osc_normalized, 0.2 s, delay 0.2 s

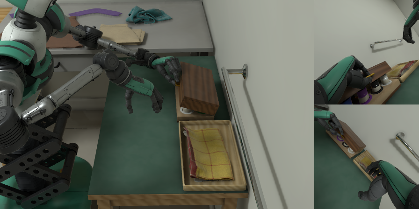R 505 -252 161, 0 0 -100, 97 25 0, 63, tips 15 8 124, 21 86 125, 4 86 125, -13 87 122, -27 89 109. L 625 6 102, 48 -71 -52, -49 27 -83, 0, tips 17 -37 125, 16 -55 125, 6 -45 63, -10 -42 57, -21 -42 52. Base. Camera 559 -1279 898, -1 82 -58, 100 -1 -2

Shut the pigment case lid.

[0.000, 0.000, 0.000, 0.000, 0.000, 0.000, -0.31, 0.000, 0.000, 0.000, 0.000, 0.000, 0.000, 0.000, 0.000, 0.000, 0.000, 0.000, 0.000, 0.000, 0.000, 0.000, 0.000, 0.000, 0.000, 0.000, 0.000, 0.000, 1.00, 0.000, 0.000, 0.000, 0.000, 0.000, 0.000, 0.000, 0.000, 0.000, 0.000, 0.000, 0.000, 0.000, 0.000, 0.000, 0.000, 0.000, 0.000]
